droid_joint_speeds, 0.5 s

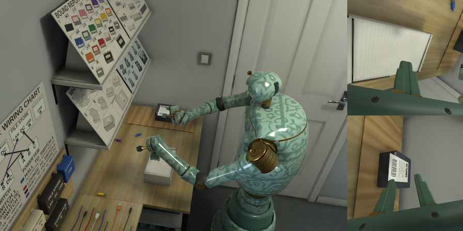R joints 52 33 -60 94 35 -130 49, 590 -336 160, 54 -73 -42, 25 -34 91, 34. L joints 50 1 -17 78 90 -128 78, 567 49 162, 5 -54 -84, 4 -84 54, 0. Torso joints 317. Base. Camera 289 1261 1375, 13 -78 -61, -98 -20 5

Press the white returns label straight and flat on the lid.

[0.00, -0.12, -0.37, -0.51, -0.55, 0.31, 0.22, 0.69, 0.00, 0.00, 0.00, 0.00, 0.00, 0.00, 0.00, 1.00, 0.000, 0.000, 0.000, 0.000]
